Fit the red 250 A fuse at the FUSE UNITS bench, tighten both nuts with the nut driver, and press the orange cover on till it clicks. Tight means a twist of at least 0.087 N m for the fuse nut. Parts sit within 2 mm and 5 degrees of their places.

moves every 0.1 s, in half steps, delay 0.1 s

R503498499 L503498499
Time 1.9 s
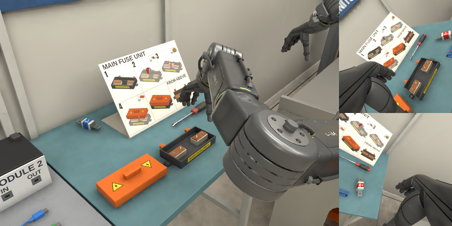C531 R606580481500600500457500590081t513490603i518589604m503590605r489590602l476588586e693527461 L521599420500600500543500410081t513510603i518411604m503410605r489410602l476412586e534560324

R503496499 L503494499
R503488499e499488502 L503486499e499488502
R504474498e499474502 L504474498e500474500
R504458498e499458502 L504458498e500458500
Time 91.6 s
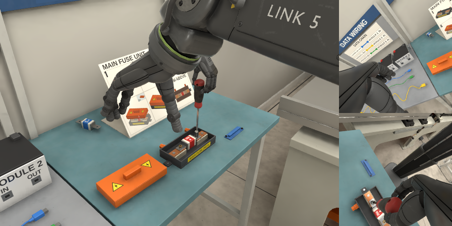C531 R525601464469593520578537449028t513521604i518562605m503561605r489556602l477558592e583523488 L492556340500600500589500454081t513510603i518411604m503410605r489410602l476412586e560518270

R498500496500632500500t502514496i500489498m500494499e516498512
R497498498500634500500e523508521
R497498498499636502500
R496498500499636502500i499490498e526506523
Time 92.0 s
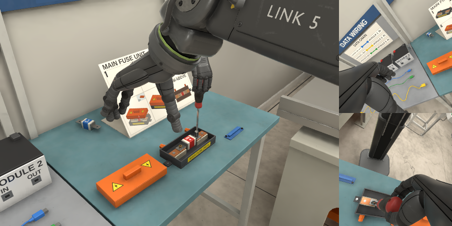C531 R525601464493593537519538409027t513522604i518561605m503561605r489556602l477558592e586523491 L492556340500600500589500454081t513510603i518411604m503410605r489410602l476412586e560518270

R495498501499636502500
R495498504500636500500e525500517
R497498505500636500500e521500515
R497500505500636500500e519502514
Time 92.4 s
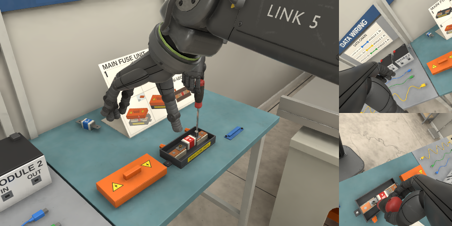C531 R525601464522593530446538425027t513522604i518561605m503561605r489556602l477558592e590523494 L492556340500600500589500454081t513510603i518411604m503410605r489410602l476412586e560518270

R499498506499636502500e514502511
R500498507500636500500e510500506
R502498508500636500500e503500502
R502500508500638500500
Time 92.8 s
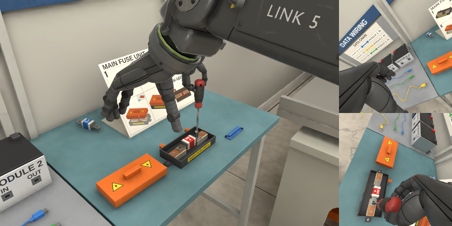C531 R525601464537593504408537488027t513522604i518561605m503561605r489556602l477558592e593522495 L492556340500600500589500454081t513510603i518411604m503410605r489410602l476412586e560518270

R505500508500638500500
R505500508501636498500e484496488
R508498507501636498500e481504489
R509498505501636498500e475500483
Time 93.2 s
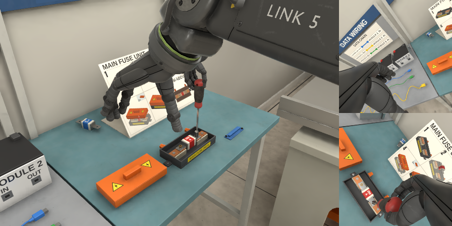C531 R524601464528593475429537559027t513522604i518561605m503561605r489556602l477558592e591521494 L492556340500600500589500454081t513510603i518411604m503410605r489410602l476412586e560518270

R510500503501636498500e471490475
R511500502498636499500e470486472
R512500500498638499500e470488472
R510498499499626497500e470482468
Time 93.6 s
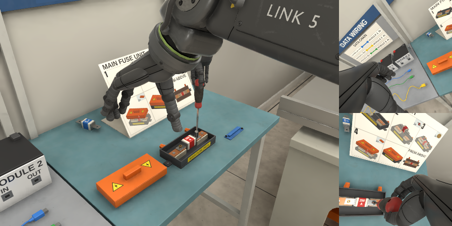C531 R525601465501593462495538592027t513522604i518561605m503560605r489556602l477558592e587519490 L492556341500600500589500454081t513510603i518411604m503410605r489410602l476412586e560518270

R510498499499602497500e474482470
R507498500498570499500
R505498499498538499500
hold
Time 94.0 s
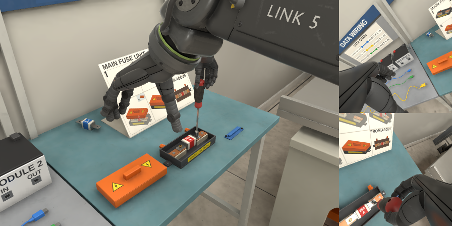C531 R525601465481593468547538580027t513522604i518561605m503560605r489556602l477558592e584517486 L492556340500600500589500454081t513510603i518411604m503410605r489410602l476412586e559518270

hold
hold
hold
R503500502499496502500t500507498i500495499m500497499
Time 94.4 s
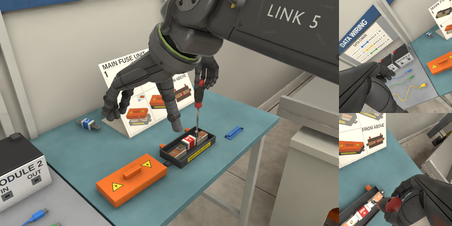C531 R525601465480593468550537578027t513522604i518561605m503560605r489556602l477558592e583517486 L492556340500600500589500454081t513510603i518411604m503410605r489410602l476412586e560518270

R503500502499492502500t499500500i500499500m500499500
R502500501499474502500t500499500i500501500m500501500r500501500l500501500
R499498502499452502500t500499500i500502500m500502500r500502500l500502500
R496498502500416500500t500499500i500503500m500503500r500503500l500503500e511500509
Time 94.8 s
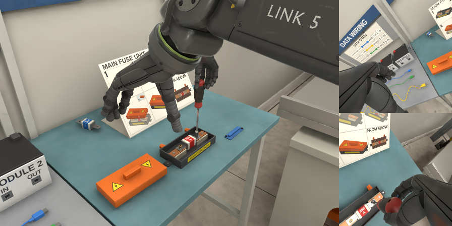C531 R525601465484593466538538584030t513519604i518563605m503561605r489557602l477559592e584517487 L492556340500600500589500454081t513510603i518411604m503410605r489410602l476412586e560518270

R495498501500386500500t500498500i500503500m500504500r500504500l500504500
R496500500500366500500t500494500i500504500m500505500r500509500l500508500e521504520
R497500498499358502500t500494500i500502500m500503500e528520531
R498500496501356503500l500505500
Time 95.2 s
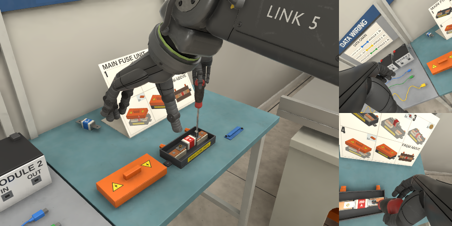C531 R524601464512592464471538588039t513515604i518567605m503566605r489565602l477567592e588518490 L492556340500600500589500454081t513510603i518411604m503410605r489410602l476412586e559518270

R498498496501356503500
R499498495501358503500
R501498494499358502500
R501500494499356502500t500499500
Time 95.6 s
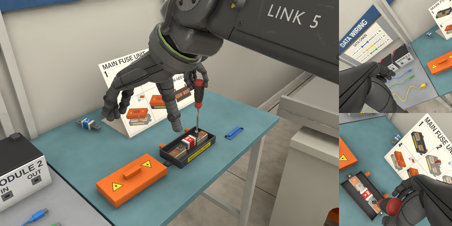C531 R524601464535593486414538535041t513513604i518567605m503566605r489567602l477568592e592523495 L492556340500600500589500454081t513510603i518411604m503410605r489410602l476412586e560518270

R504500493499356502500e509528512
R506500494499356502500
R506498494499356502500
R508498495499356502500
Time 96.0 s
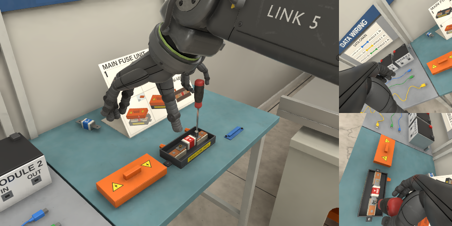C531 R525601464533593518418538456042t513512604i518567605m503566605r489567602l477569592e593529497 L492556340500600500589500454081t513510603i518411604m503410605r489410602l476412586e559518270

R509500496499358502500e488532497
R511500497499356502500e480520490
R510500499499356502500e478512487
R510498499500356500500e474504482
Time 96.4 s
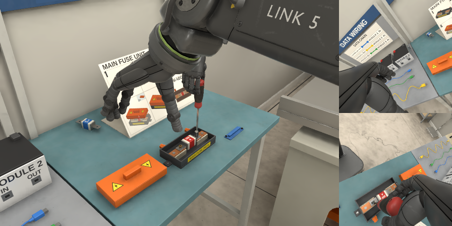C531 R525601464508593536480537409042t513512604i518567605m503566605r489567602l477569592e590533496 L492556341500600500589500454081t513510603i518411604m503410605r489410602l476412586e559518270

R511500502502356501500e467478473
R510500503502356501500e462460466
R509498505502360501500e468450464
R508498507500384500500e474462470
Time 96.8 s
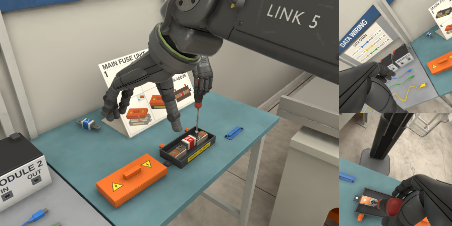C531 R525602464476593529556538426042t513512604i518567605m503566605r489567602l477569592e585528491 L492556340500600500589500454081t513510603i518411604m503410605r489410602l476412586e560518270

R506498506500414500500t500503500i500497500m500497500r500497500l500497500e482478480
R504498505500446500500t500505500i500492500m500495500r500495500l500495500
R504498505500470500500i500495500m500495500l500495500
R503500502t499504500i500495500m500495500r500495500l500495500
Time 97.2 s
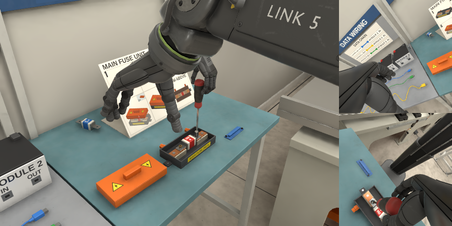C531 R525601464467593517581537455032t513516604i518561605m503562605r489562602l477564592e584525489 L492556340500600500589500454081t513510603i518411604m503410605r489410602l476412586e559518270

R503500499502500501500t499504500i500496500m500495500r500495500l500495500
R503500499502524501500i500496500m500496500r500495500
R501498498500550500500t500504500
R501498498500588500500i500498499r500494500l500494500e505494503
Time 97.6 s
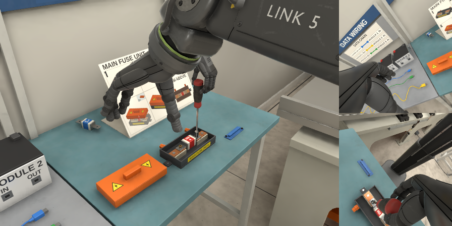C531 R525601464469593521575538446026t512519604i518558606m503558605r489557602l477559592e584525489 L492556340500600500589500454081t513510603i518411604m503410605r489410602l476412586e560518270

R499498497498618499500t501510498i499494498m500498499
R498498496498636499500t502516495i499491497m501496498e513484506
R497498498498642499500m501495498e518494513
R494498499500642500500t502515496i500489498m500494498r500499500l500499500
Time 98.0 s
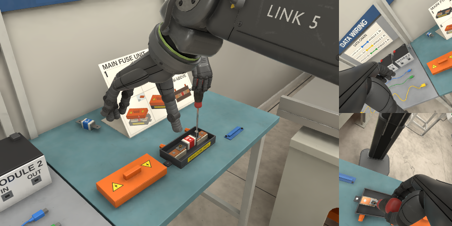C531 R525601464493593537518537409022t512523603i517558605m503558605r489552602l477554592e586523491 L492556340500600500589500454081t513510603i518411604m503410605r489410602l476412586e560518270

R496498500500642500500t501513496m500493498e523496516
R496498502499644502500e525496517
R497498505499644502500e525500517
R496498507499644502500t502513497i499490497e521502515
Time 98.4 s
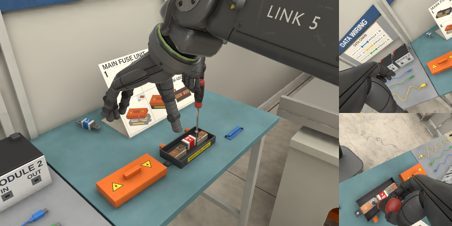C531 R525602464524593529442537427022t512522604i518557605m503557605r489552602l477553592e590523494 L492556340500600500589500454081t513510603i518411604m503410605r489410602l476412586e560518270

R498498508500644500500t502512497i499491497e515498509
R499498506500644500500t502511498m500494499e509496505
R500498507500644500500t502510498i500492498m500495499e503500502
R503498507500644500500t501511497
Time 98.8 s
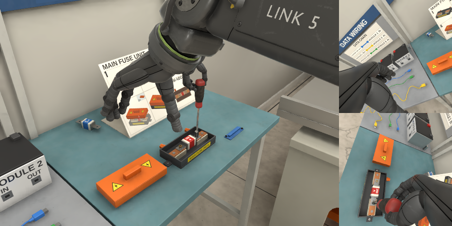C531 R525601464537593500407537497023t513522604i518557605m503557605r489552602l477553592e593522495 L492556341500600500589500454081t513510603i518411604m503410605r489410602l476412586e559518270

R505500508500644500500
R506500509501644498500t501510498
R508500507501644498500e476484478
R509498505501644498500t501511497i499492498e472482473
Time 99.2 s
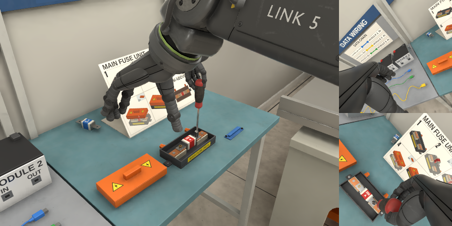C531 R524601464524593471438537569023t512521604i518557605m503557605r489552602l477553592e591520493 L492556340500600500589500454081t513510603i518411604m503410605r489410602l476412586e559518270

R511500505499644497500e470486472
R511500502499644497500e468484469
R511498502499640497500e469486470
R510498499499620497500t501513497i500491498e473492474
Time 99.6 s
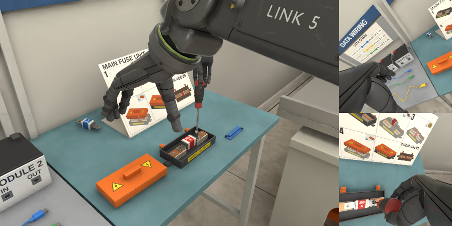C531 R525602465494593462512538592023t512522604i518557605m503557605r489552602l477553592e586517488 L492556340500600500589500454081t513510603i518411604m503410605r489410602l476412586e559518270

R508498498498594499500t501514496m501495498
R507500500500556500500t501514497
R504500500500526500500t501513497
hold
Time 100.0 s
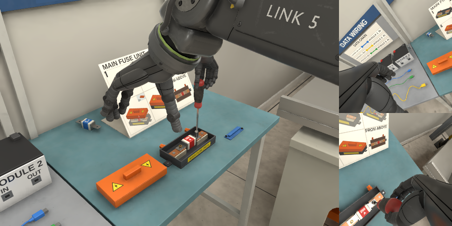C531 R525602465480593469549537579023t512522604i519557605m504558605r489552602l477553592e584517486 L492556340500600500589500454081t513510603i518411604m503410605r489410602l476412586e560518270

Rt501511498
Rt501509498i499492498
Ri499493498
Rt501505499i499496499m500498499
R504498500497496501500t500501500i501500500m500500501
R504498500497484501500t500499500i500501500m500501500r500501500l500501500
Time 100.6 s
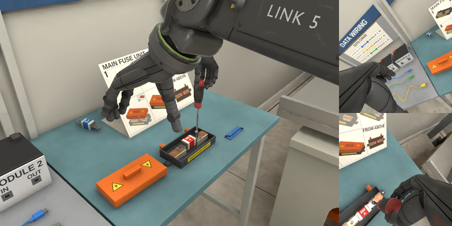C531 R525602465480593468549538579024t512521604i518557605m504558605r489552602l477553592e583517486 L492556340500600500589500454081t513510603i518411604m503410605r489410602l476412586e559518270

R502498501498466499500t500499500i500502500m500502500r500502500l500502500
R500498500498438499500t500498500i500502500m500503500r500503500l500503500
R496498500499406502500t500498500i500503500m500503500r500504500l500504500e514500511
R496500500499380502500t500493500i500508500m500507500r500510500l500511500
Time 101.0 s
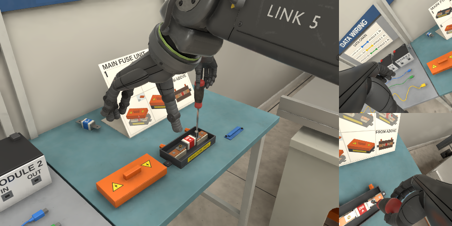C531 R525601464492592462521538590029t512519604i519560605m504561605r489555602l477556592e585517488 L492556340500600500589500454081t513510603i518411604m503410605r489410602l476412586e559518270

R496498500499368502500i499506500r500510500l500512500
R497498498499364502500t501495500r500510500
R498498496501364503500
R499500497500364504500
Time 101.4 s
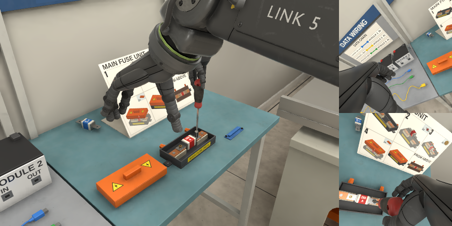C531 R524601464521592468449539577041t512513604i518566605m504566605r489566602l477568592e589519492 L492556340500600500589500454081t513510603i518411604m503410605r489410602l476412586e559518270

R500500496498364503500
R501500494499364502500
R501500494499364502500
R501498494498366503500e504532512
